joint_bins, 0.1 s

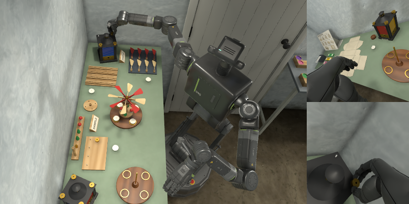R joints 102 124 -103 69 58 -57 47, 25 -867 179, 0 0 -100, -3 -100 0, 15, tips 14 32 123, 24 63 125, 6 61 124, -9 40 61, -21 40 55. L joints 56 39 -37 116 43 -103 45, 482 203 287, 0 0 -100, -100 0 0, 96, tips 15 12 123, 21 -106 124, 4 -106 125, -13 -107 122, -28 -104 102. Torso joints 362. Base. Camera 939 374 1521, -45 -37 -81, -74 67 10

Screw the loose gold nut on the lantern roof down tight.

129 115 123 118 123 106 167 1 128 125 129 128 130 128 128 130 128 128 128 127 128 128 128 128 128 128 128 128 128 128 255 128 128 128 128 128 128 128 128 128 128 128 128 128 128 128 128 128 128 128
